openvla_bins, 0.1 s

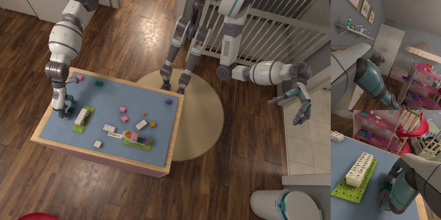R -564 3 1027, 5 45 89, -38 83 -40, 13, tips 25 34 133, 26 80 135, 9 55 81. L 568 3 829, -77 62 12, -40 -62 67, 119, tips 21 13 152, 30 -130 154, 6 -130 154. Base. Camera 1022, 11 -39 -91

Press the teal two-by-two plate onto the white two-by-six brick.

130 126 122 127 131 135 20 128 128 128 128 128 128 128 128 129 128 128 128 128 128 128 255 128 128 128 128 128 128 128 128 128 128 128 128
